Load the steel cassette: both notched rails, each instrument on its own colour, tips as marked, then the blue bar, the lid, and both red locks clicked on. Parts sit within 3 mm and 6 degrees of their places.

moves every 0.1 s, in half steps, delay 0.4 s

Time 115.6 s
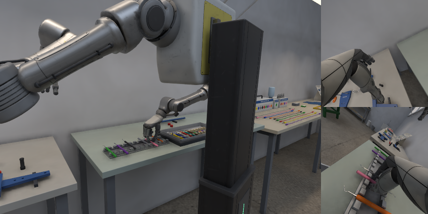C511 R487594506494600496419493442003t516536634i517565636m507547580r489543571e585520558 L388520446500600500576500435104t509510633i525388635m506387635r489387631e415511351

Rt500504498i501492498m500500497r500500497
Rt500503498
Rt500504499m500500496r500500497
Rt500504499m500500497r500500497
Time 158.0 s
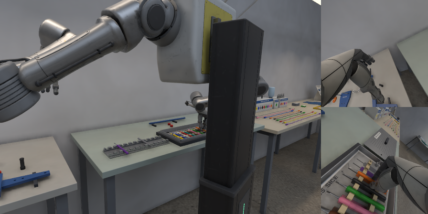C511 R570594565491599494582510557000t517540635i517564636m507548572r489545564e632517522 L388519446500600500576500435104t509510633i525388635m506387635r489387631e415510351

Ri499504500
Rt499494500i499502500
Rt499494501i500499500
Rt499494501i500499500
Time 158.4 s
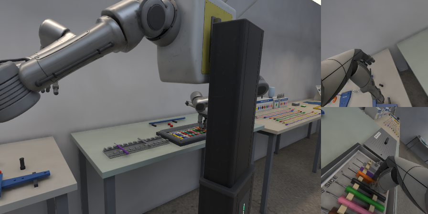C511 R570594565491599494582510557001t517540634i517565635m507548572r489545564e633517522 L388520446500600500576500435104t509510633i525388635m506387635r489387631e415510351

Rt499493501
Rt499493502
hold
Rt499493502
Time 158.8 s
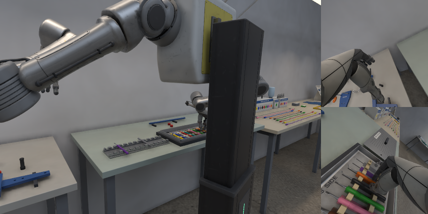C511 R570594565491599494582510557003t517538634i517567636m507548571r489545564e633516522 L388519446500600500576500435104t509510633i525388635m506387635r489387631e415510351

Rt499492502
hold
hold
R498484497t498491501e502492509
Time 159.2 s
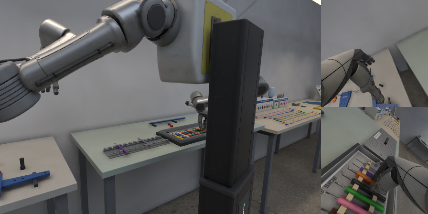C511 R571594565491599494582510557004t516538634i517567636m507548571r489545564e633516522 L388519446500600500576500435104t509510633i525388635m506387635r489387631e415510351

R498464497500498500500
R495446494500490500500t499492501
R491440492499480498500t500501500i500499500m500500502r500499502
R482456486498464497500t501505499m500499506r500499505
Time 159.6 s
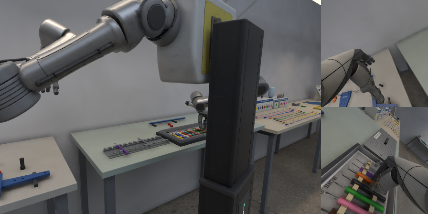C511 R571593565491599494582510557004t516537634i517567636m507548571r489545564e633516522 L388519446500600500576500435104t509510633i525388635m506387635r489387631e415510351

R475480481496452498500t501506499r500499505e508462532
R471496479496444498500m500500506r500499504e505462532
R471498479498442497500m500500502r500499503e504464530
R470498478498442497500t500501500m500500502
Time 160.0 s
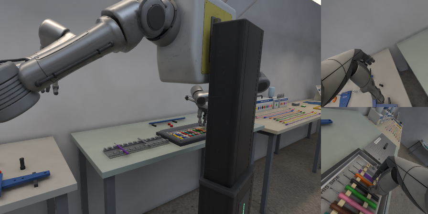C511 R569583564493599493576510565011t515530635i517567636m507548572r490545565e635511525 L388520446500600500576500435104t509510633i525388635m506387635r489387631e415510351

R471500477498442497500
R473500478498442497500
R470500478498442497500m500500501
R470498478499442498500e495472527
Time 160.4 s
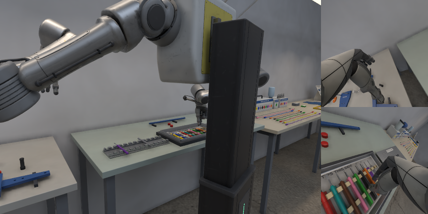C511 R563582559499599489545510589005t516535634i517566636m507547579r490543571e636504531 L388519446500600500576500435104t509510633i525388635m506387635r489387631e415510351

R470498478500444497500e495472529
R471498477500444497500
R471500477500442497500
R473500475500442497500
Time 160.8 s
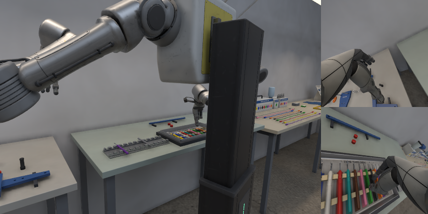C511 R557582555507599489506510599005t516535634i517566636m507547580r490543571e636500535 L388519446500600500576500435104t509510633i525388635m506387635r489387631e415510351

R471500477500442497500
R471500477500444497500
R471500477500444497500
R471498477502442499500e485478527
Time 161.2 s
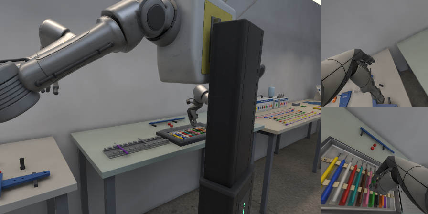C511 R551582550514599494466510593005t516535634i517566636m507547580r490543571e634495540 L388520446500600500576500435104t509510633i525388635m506387635r489387631e415510351

R473498475502442499500e484478528
R474498477502442499500e483480526
R471500477502444499500e483484526
R473500478503444500500
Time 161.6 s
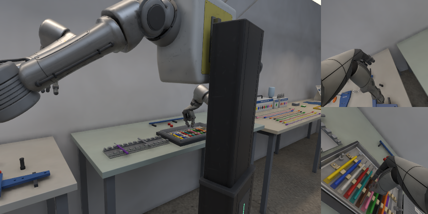C511 R545582546518598502432511572005t516535634i517566636m507547580r490543571e632492544 L388520446500600500576500435104t509510633i525388635m506387635r489387631e415510351

R473500475503442500500
R476500476504442499500
R474498477504442499500
R474498477503444500500
